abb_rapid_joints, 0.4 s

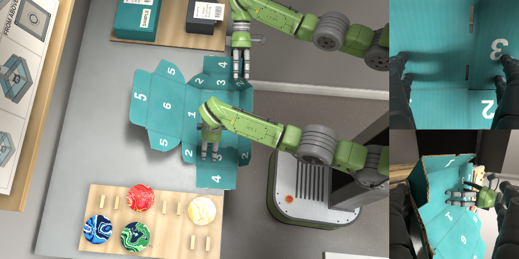R joints 18 0 73 21 117 -148 -40, 510 -135 120, -10 85 -53, -6 52 85, 126, tips 19 -75 147, 18 74 147, -18 74 147, -18 -76 146. L joints -13 12 68 11 36 -111 -38, 580 77 15, 1 0 -100, -5 100 0, 126, tips 18 74 147, 18 -74 147, -18 -74 147, -18 74 147. Torso joints 746. Base. Camera 572 504 1287, 5 -34 -94, -99 -14 0
T_ROB_R: MoveAbsJ [18.0,0.2,72.7,20.5,117.0,-147.9,-40.4], vmax, fine, tool0;
T_ROB_R: g_MoveTo 126.1;
T_ROB_R: Set_thumb [18.6,-75.0,146.6];
T_ROB_R: Set_index [18.4,73.7,146.9];
T_ROB_R: Set_middle [-18.4,74.2,146.9];
T_ROB_R: Set_ring [-18.4,-75.7,145.9];
T_ROB_L: MoveAbsJ [-13.5,12.5,67.5,11.3,36.0,-111.0,-37.7], vmax, fine, tool0;
T_ROB_L: g_MoveTo 126.1;
T_ROB_L: Set_thumb [18.3,74.3,146.7];
T_ROB_L: Set_index [18.4,-73.9,146.7];
T_ROB_L: Set_middle [-18.4,-74.1,146.7];
T_ROB_L: Set_ring [-18.4,73.8,146.8];
Set_torso [746.1];
Set_base [0.0,0.0,0.0];

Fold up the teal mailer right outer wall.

T_ROB_R: MoveAbsJ [15.5,2.6,76.7,16.3,123.2,-147.0,-35.4], vmax, fine, tool0;
T_ROB_R: Set_thumb [18.5,-74.4,146.9];
T_ROB_R: Set_index [18.4,74.0,147.1];
T_ROB_R: Set_middle [-18.4,73.8,147.3];
T_ROB_R: Set_ring [-18.4,-71.8,147.8];
T_ROB_L: MoveAbsJ [-13.4,12.2,65.7,11.8,35.3,-109.1,-39.1], vmax, fine, tool0;
T_ROB_L: g_MoveTo 116.9;
T_ROB_L: Set_thumb [17.3,69.4,147.7];
T_ROB_L: Set_index [18.4,-69.1,148.4];
T_ROB_L: Set_middle [-18.4,-72.6,147.9];
T_ROB_L: Set_ring [-18.4,71.7,147.8];
Set_torso [745.2];
